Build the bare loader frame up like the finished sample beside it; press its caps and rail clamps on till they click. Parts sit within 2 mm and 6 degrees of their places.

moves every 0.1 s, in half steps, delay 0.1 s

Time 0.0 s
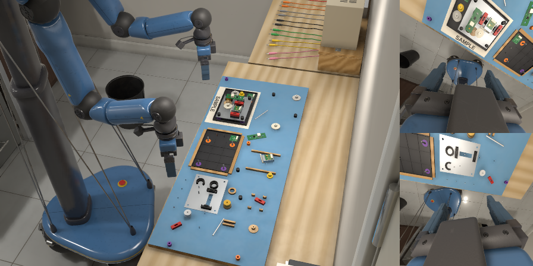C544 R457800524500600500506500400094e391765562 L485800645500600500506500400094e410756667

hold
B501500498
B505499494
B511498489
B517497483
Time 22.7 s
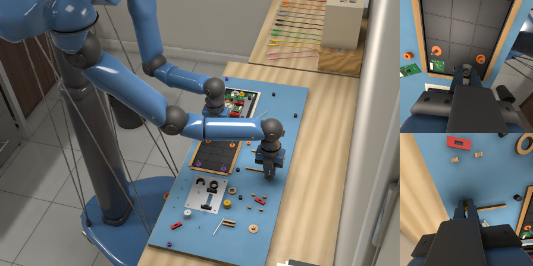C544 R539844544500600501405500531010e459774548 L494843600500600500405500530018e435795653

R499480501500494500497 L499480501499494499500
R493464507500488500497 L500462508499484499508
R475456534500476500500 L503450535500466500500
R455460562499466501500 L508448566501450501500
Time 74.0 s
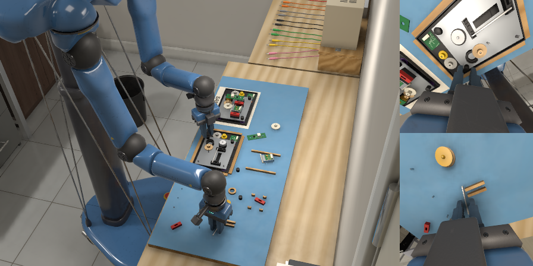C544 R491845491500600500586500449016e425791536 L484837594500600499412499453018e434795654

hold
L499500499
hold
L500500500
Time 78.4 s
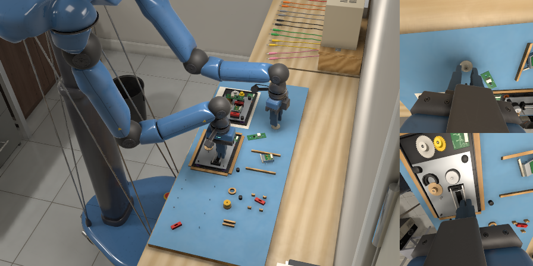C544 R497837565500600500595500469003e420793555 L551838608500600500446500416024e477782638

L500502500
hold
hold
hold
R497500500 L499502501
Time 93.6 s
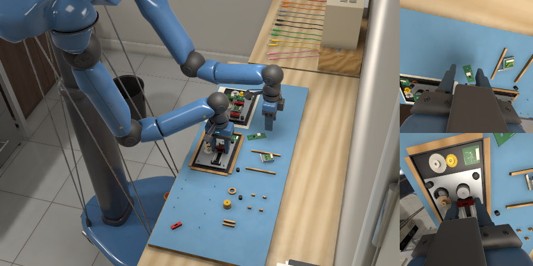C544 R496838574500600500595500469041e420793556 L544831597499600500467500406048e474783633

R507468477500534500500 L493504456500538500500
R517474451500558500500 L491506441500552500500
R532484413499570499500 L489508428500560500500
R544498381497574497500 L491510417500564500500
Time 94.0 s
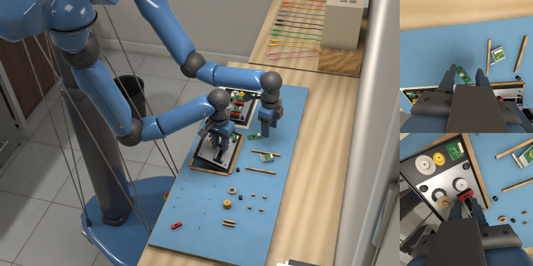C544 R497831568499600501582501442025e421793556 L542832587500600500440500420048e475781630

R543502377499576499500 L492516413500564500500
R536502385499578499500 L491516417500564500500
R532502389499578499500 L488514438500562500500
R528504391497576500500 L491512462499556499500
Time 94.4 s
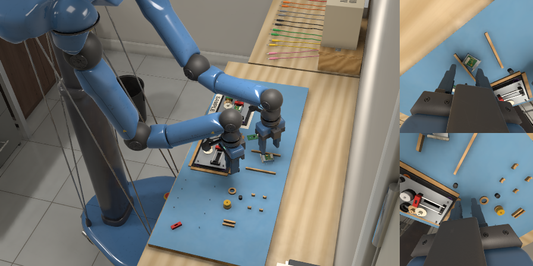C544 R508832538500600500529500404025e430790548 L540836567499600501407500464048e478774618

R525516409499574501500 L495512482499544499500
R522530431500572500500 L498510493500530500500
R513532458499556499500 L500510497500516500500
R505528483499538499500 L501508499
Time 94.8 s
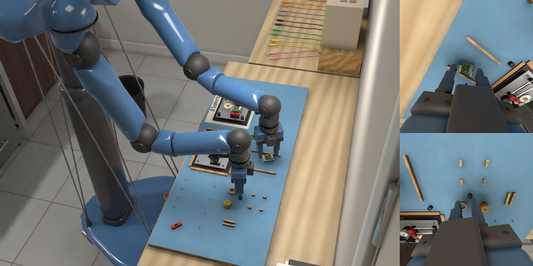C544 R512838523499600500479500402025e435788543 L539838564500600501401500488048e479773616

R500518497499520499500 L499506501
R499510501 L499504501
R499504501500500500500
R500504500
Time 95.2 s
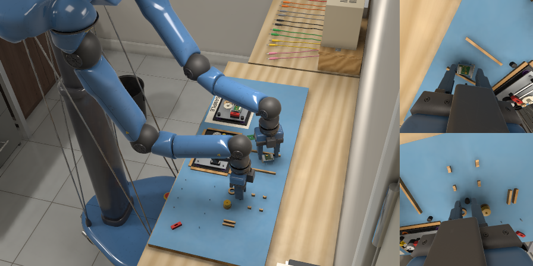C544 R512840523500600500470500405025e435788543 L539839565500600501401500488048e479773616

hold
hold
hold
hold
hold
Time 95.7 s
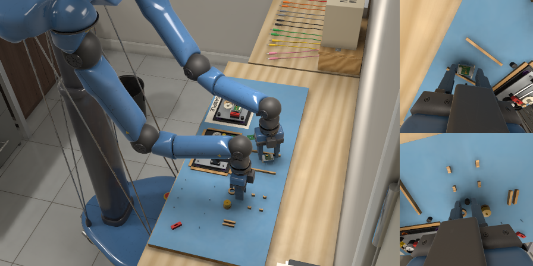C544 R512841522499600500470500405025e435788543 L539839564500600501401500488048e479773616

R499506499
R497512497
R497512497
R499510499
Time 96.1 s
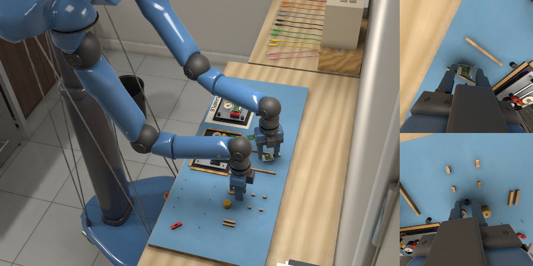C544 R512842522500600500470500405025e435788543 L539839565500600500401500488048e479773616

R499508501
R499506501499500499475
R500504500
hold
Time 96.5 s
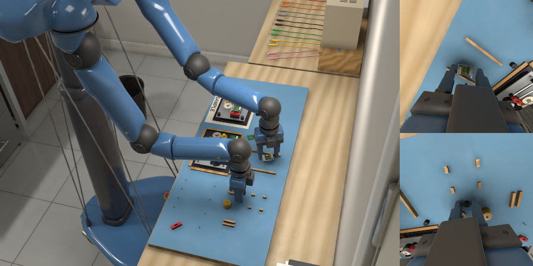C544 R512844522500600500470500405025e434788543 L539839565500600501401500488048e479773616

hold
hold
hold
R499496501
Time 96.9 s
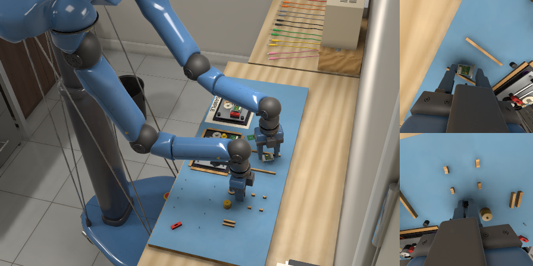C544 R512844522500600499470500405012e434788543 L539839565500600501401500488048e479773616

R497478503
R492460509
R472450531
R449450557
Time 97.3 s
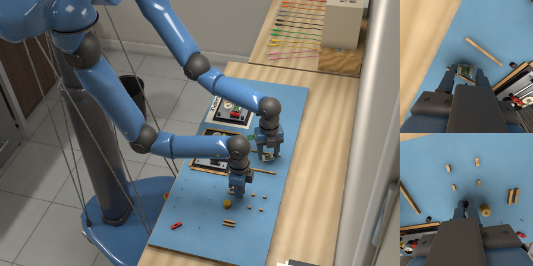C544 R510838524500600499470500405012e432790544 L539839564500600501401500488048e479773616

R431466578 L499498501
R420484590
R419496594
R419500594
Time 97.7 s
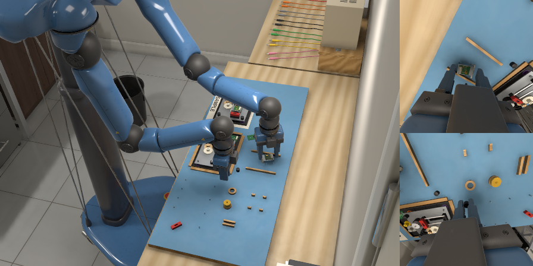C544 R495832541501600499470499405012e415794551 L539839565500600500401500488048e479773616

R420504590
R428510581
R445516561
R464520540
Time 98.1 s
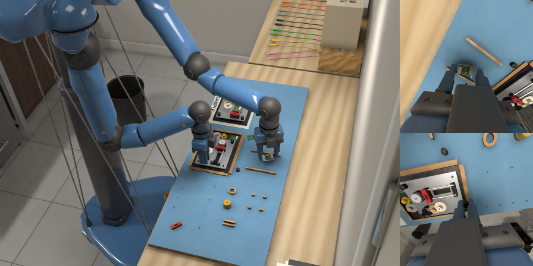C544 R479833560500600499470499405012e401795552 L539839565500600501401500488048e479773616

R483518519
R498512506
R501508501
R500506500
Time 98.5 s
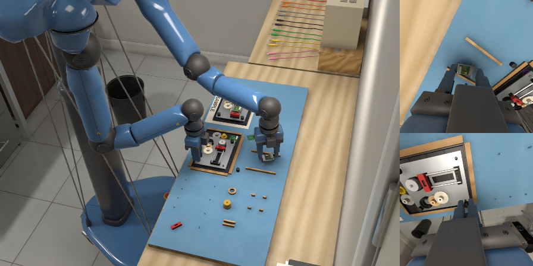C544 R475837563500600499470499405012e398795551 L539839565500600501401500488048e479773616

hold
hold
hold
R499498501501500501500 L500502500
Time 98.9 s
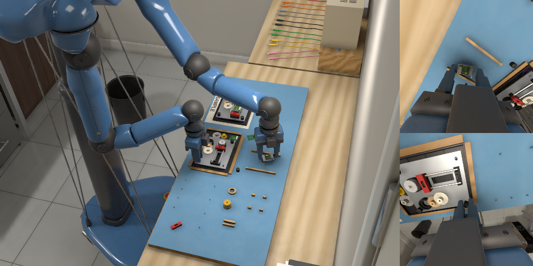C544 R475837563500600499470499405012e398795551 L539839565500600501401500488048e479773616

R499498504 L501506501499500501500
L501508501
R499502501 L501510501
R499506501 L500510500
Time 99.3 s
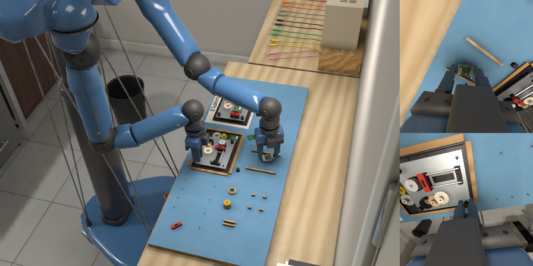C544 R475837564499600500470500405012e398795551 L539841565499600500401499488048e479773616

R500510500 L500508500
R500510500 L500508500
R500508500501502499500 L500510500
R500506500 L500508500
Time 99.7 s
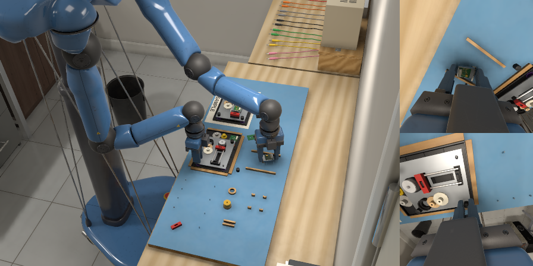C544 R475839564499600500470500405012e398795551 L539843565499600500401499488048e479773616

R499504499500500500500
hold
hold
R499498501500500500510
R499498501500500500506
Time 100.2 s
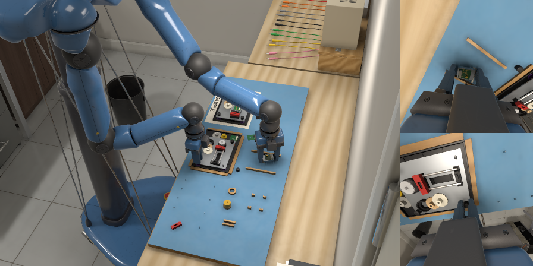C544 R475840564500600500470500405012e397795551 L540844565499600500401499488048e480773616

hold
hold
hold
R500494500
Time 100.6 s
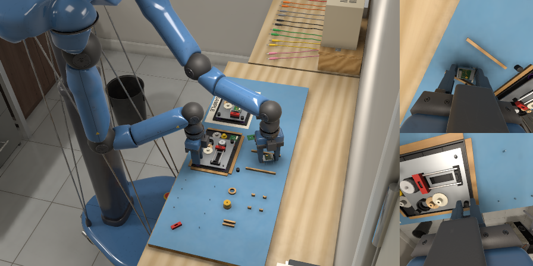C544 R475840564500600500470500405018e397795551 L539844565499600500401499488048e480773616

R501488499
R501486499
R500488500
hold
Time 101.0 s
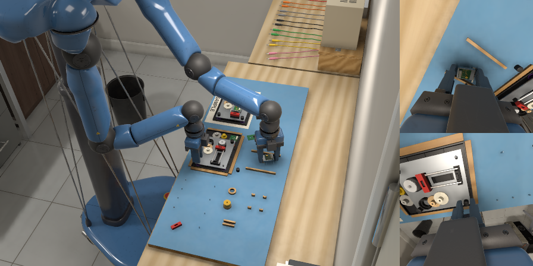C544 R475837564500600501470500405018e398795551 L540844565499600500401499488048e480773616

R499498501
R500498500500500500482
hold
R500500500
hold
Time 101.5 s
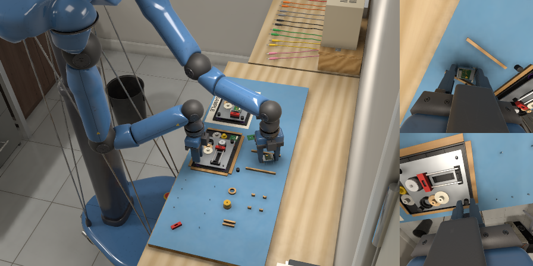C544 R475837564500600501470500405018e398795551 L540844565499600500401499488048e480773616

hold
hold
hold
R500504500
R500508500
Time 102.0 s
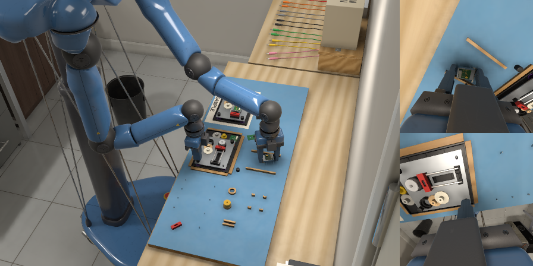C544 R475837564500600501470500405000e398795551 L540844565499600500401499488048e480773616

R500510500
R500512500
R500516500
R499520499
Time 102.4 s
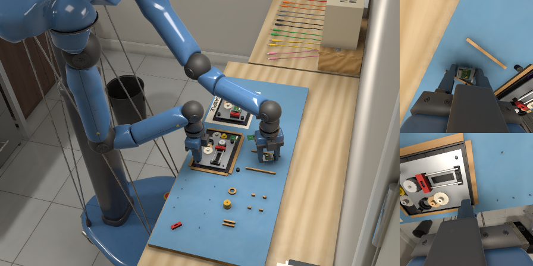C544 R475838564500600500470501405000e398795551 L539844565500600500401500488048e480772616

R499522501
R499526501
R497528500
hold
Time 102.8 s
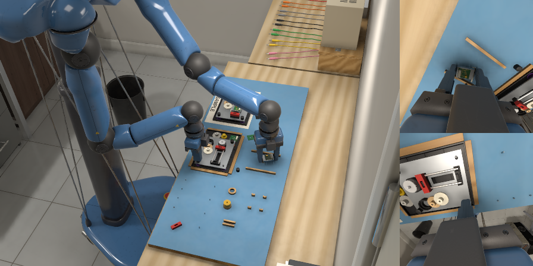C544 R475839564501600500469500405000e398795551 L539844565500600500401500488048e480772616

hold
R499514499
R499502499 L501502499500500500486
R499500501 L501500499
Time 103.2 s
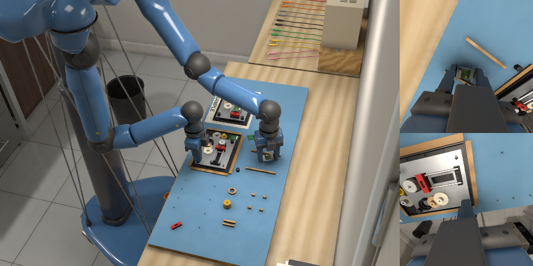C544 R475838564500600500470500405000e398795551 L539844565500600500401500488048e480773616

R499500501
hold
hold
hold
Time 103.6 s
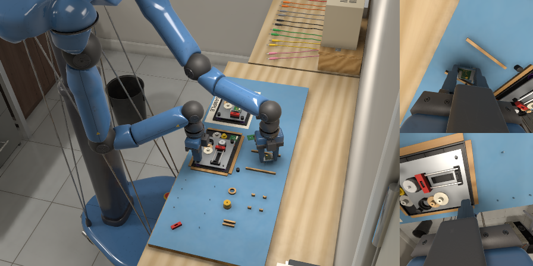C544 R475838564500600500470500405000e398795551 L539844565500600500401500488039e479773616

R501498499500500500536 L500498500500500500494
R502482491500504500500 L500482500500502500500
R505468480500508500500 L494464500500506500500
R511468446500510500500 L470448503500514500500
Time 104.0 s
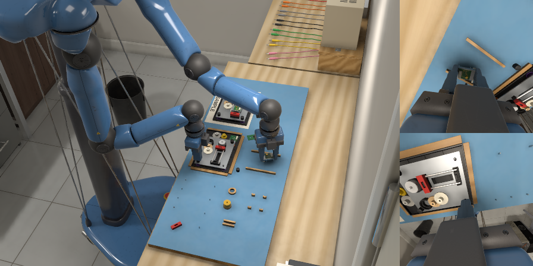C544 R476835562500600501467500406013e399795552 L539840565500600500400500490039e478774617

R519476412500510500500 L442444505500522500500
R526488392500512500500 L414460504500526500500
R533496385499512501500 L395480503501524501500
R540500386499512501500 L387494504501522501500
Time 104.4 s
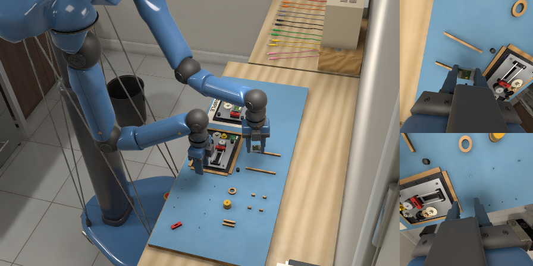C544 R480832543500600501460501409036e403795552 L525831565501600499400501506039e470780620

R552500391497514500500 L388502505501522501500
R565502406497514500500 L393506506501520501500
R572504422499512499500 L404510506500518503500
R558514447499510499500 L431518503500518503500
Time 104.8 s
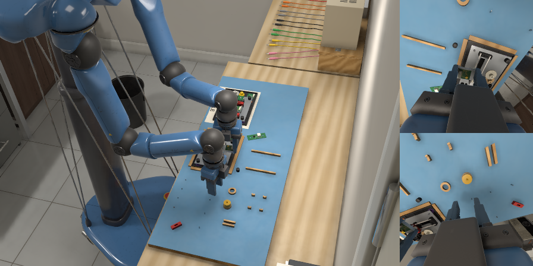C544 R495832519500600501450501414036e422792544 L499831566500600500403500523039e452790629

R538522469497510500500 L458524502500516500500
R520518486 L480518501500510500500
R505510497 L493510502
R500506500 L499506501
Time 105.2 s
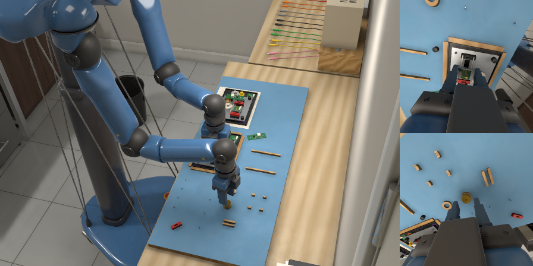C544 R500836515499600500446500416036e427791542 L493835567500600500405500531039e449791632

R500506500 L500506500
hold
hold
hold
hold
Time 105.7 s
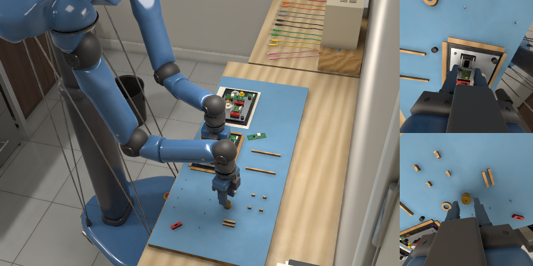C544 R500837514500600500446500416036e426791542 L493836567500600500405500531039e449791632

R499500501
R499504501 L499502501
R500508500501500499500 L499506501
R500510500 L500508500500498500500
R499510501 L500508500
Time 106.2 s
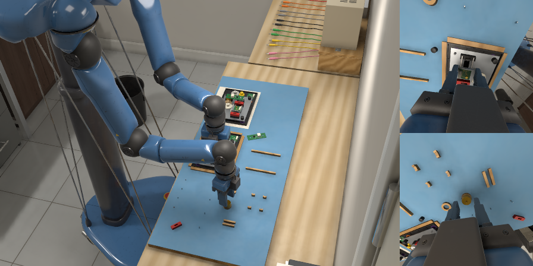C544 R500838515500600500446500416036e426791542 L493837567500600500405500531039e449791632

R500508500 L500508500
R500508500 L500508500
R500508500
R499510501
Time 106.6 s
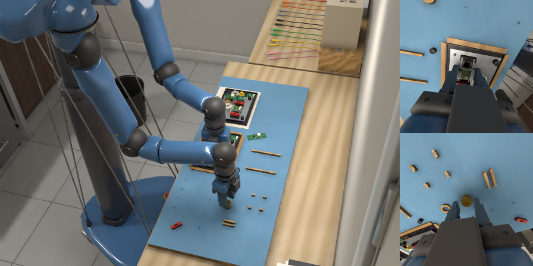C544 R500840515500600501446501416036e426791543 L493839567500600500405500530039e449791632

R499508501 L499500501
R500508500
hold
L500500500
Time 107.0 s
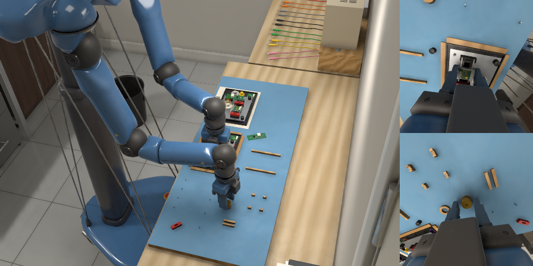C544 R500842515500600501446501416036e425791543 L493839567500600500405500530039e449791632

hold
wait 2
R500500500500500500481 L500500500500500500510
L500500500500500500506
hold
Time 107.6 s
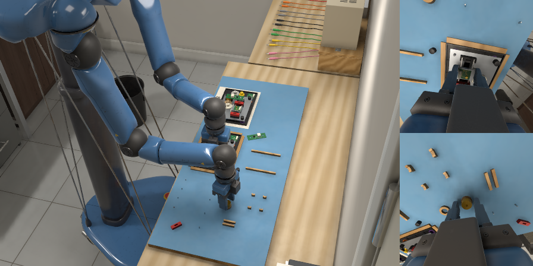C544 R500842515500600501446501416036e425791543 L493839567500600500405500530039e449791632

hold
hold
hold
R499496501 L500496500
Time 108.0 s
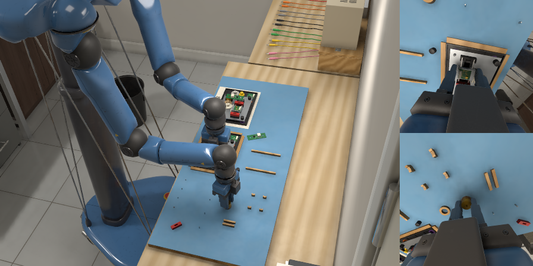C544 R500842515500600501446501416023e425791543 L493839567500600500405500530045e449791632

R499480501500506500493 L500484500500494500500
R499462507500516500500 L503470505500484500481
R493448532500534500504 L519466527500462500500
R488446559500550500500 L537470552500440500500
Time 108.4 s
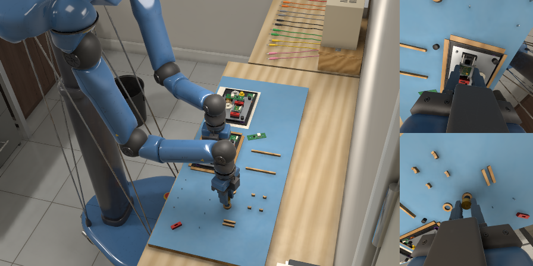C544 R499834518501600500435501424023e425792544 L495834569500600500401500515026e449791633

R482462589500552500500 L554482578500434500500
R481480609501550501500 L569492597500432500500
R478494615501550501500 L575496602500430500500
R478500615501550501500 L574498601501426499500
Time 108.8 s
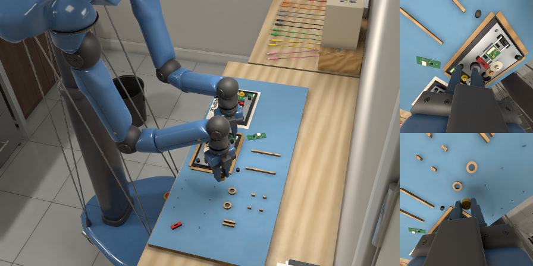C544 R495829540501600500411500455023e419793550 L509831589500600499407499463026e451792640

R478500615501550501500 L574500601503424500500
R478500615503550500500 L574500601503424500500
R477502616501548499500 L572500596501426499500
R477502616501546499500 L566500588501430499500
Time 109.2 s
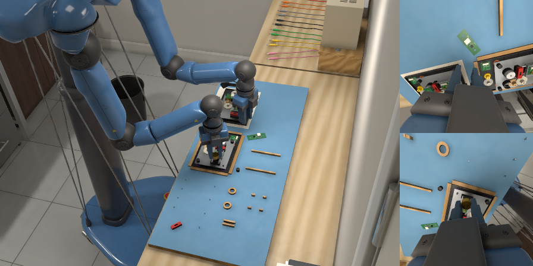C544 R490829565501600499400500492023e414794554 L525831611500600500443500418026e456792644

R479506610503544500500 L552500571500446500500
R481512596501542501500 L535500548500464500500
R488516564501536501500 L517500523501482499500
R496516531503530500500 L506498505
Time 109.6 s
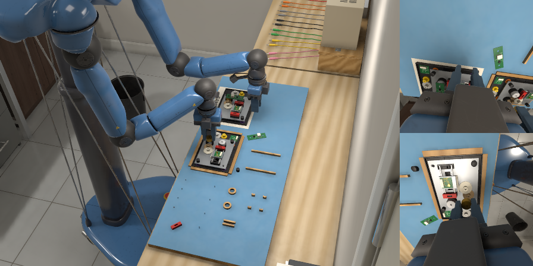C544 R486831585500600499403500523023e414794557 L534831622500600500470499405026e460791646

R499514510503518500500
R500510503
R500506500 L500500500500500500500
R500504500
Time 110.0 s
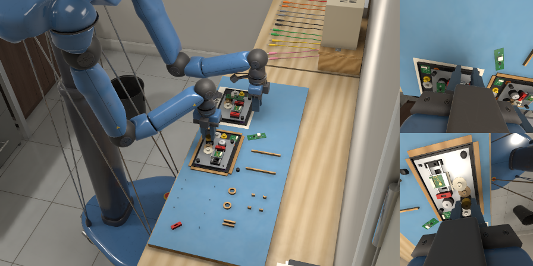C544 R486834586500600500405500531023e414794557 L534831622500600500470500405026e460791646

hold
hold
R500500500
hold
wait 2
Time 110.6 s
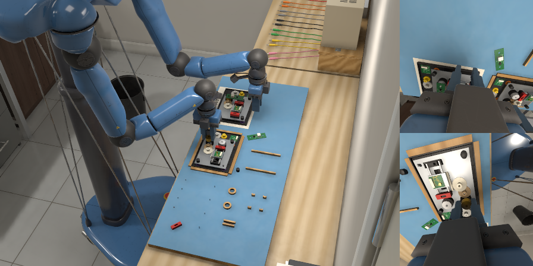C544 R486834586500600500405500530023e414794557 L534831622500600500470500405026e460791646

hold
R501500501
R503502500499498499500
R500504500
R499506499
R500508500
